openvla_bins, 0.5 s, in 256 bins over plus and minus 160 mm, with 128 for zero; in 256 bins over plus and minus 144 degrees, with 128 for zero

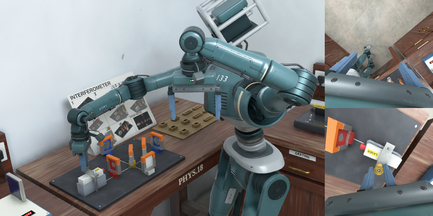R -302 227 1770, 6 92 39, -8 39 -92, 24. L 90 18 1235, 6 93 37, -99 1 15, 110. Base. Camera 1824, -7 -92 -38

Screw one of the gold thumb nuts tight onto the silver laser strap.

128 128 128 132 180 149 1 128 128 128 128 128 128 255 128 128 128
